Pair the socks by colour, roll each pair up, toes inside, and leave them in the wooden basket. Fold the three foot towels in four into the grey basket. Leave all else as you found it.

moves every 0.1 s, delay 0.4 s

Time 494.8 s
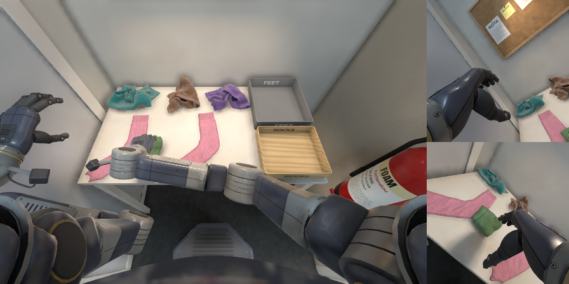C558 R434646324498600507479493597096t516487623i521606624m504606626r487607621l472604602e519609286 L395591323500567574499574433080t515501624i521405626m504406626r488405621l473408608e445630258 E500558

B524506500
B509503500
hold
hold
R501499500
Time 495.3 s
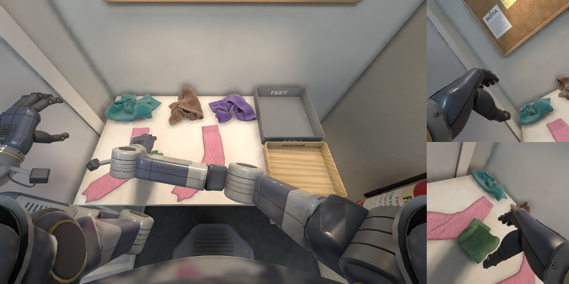C558 R435647323498600506479494598096t516487623i521606624m504606626r487607621l472604602e520609281 L395592322500568574499574432080t515501624i521405626m504406626r488405621l473408608e446630254 E500558

hold
hold
hold
hold
hold
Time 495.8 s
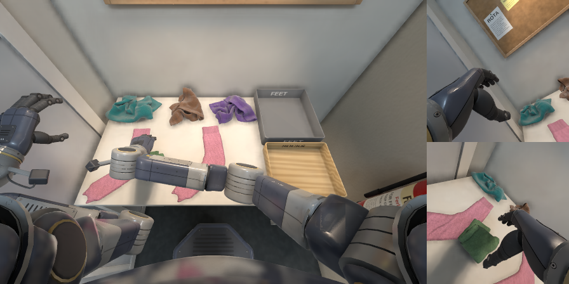C558 R434646324498600507479493597096t516487623i521606624m504606626r487607621l472604602e519609286 L395591323500567574499574433080t515501624i521405626m504406626r488405621l473408608e445630259 E500558

hold
R499503499500501500500
R497508500499502500500
R495512499499504500500
R495515498499505500500
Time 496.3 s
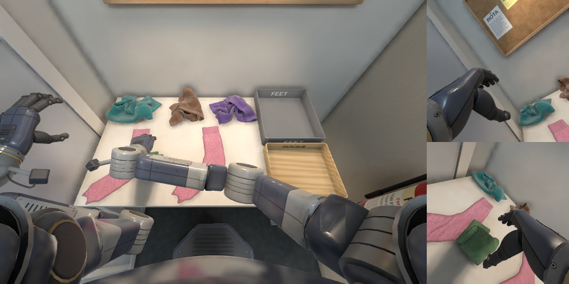C558 R435647324498600507479493598096t516487623i521606624m504606626r487607621l472604602e519609285 L395591323500567574499574433080t515501624i521405626m504406626r488405621l473408608e445630258 E500558

R495517498499505500500
R495518499499505500500
R497519499499505500500
R499520499499504500500
R501520499499503500500
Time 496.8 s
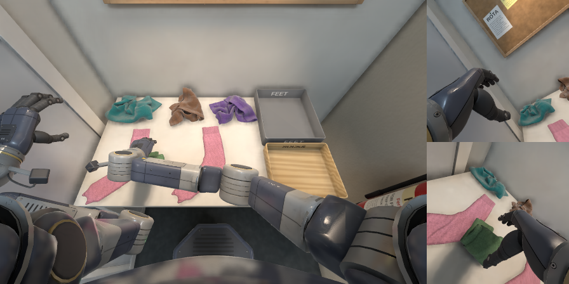C558 R432653323499600505485495599096t516487623i521606624m504606626r487607621l472604602e516608283 L395591323500567574500574433080t515501624i521405626m504406626r488405621l473408608e445630258 E500558

R501520500499502500500
R501519500
R501516499500501500500
R501513499500501500500
R501509499499501501500
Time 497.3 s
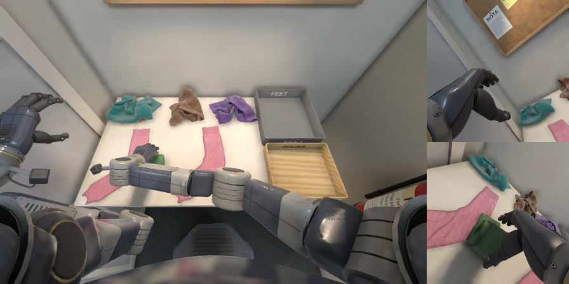C558 R431663323500600503492497600096t516487623i521606624m504606626r487607621l472604602e511607280 L395591323500567574500574433080t515501624i521405626m504406626r488405621l473408608e445630258 E500558

R501505499
R501501499500500500500
R501499499
hold
hold
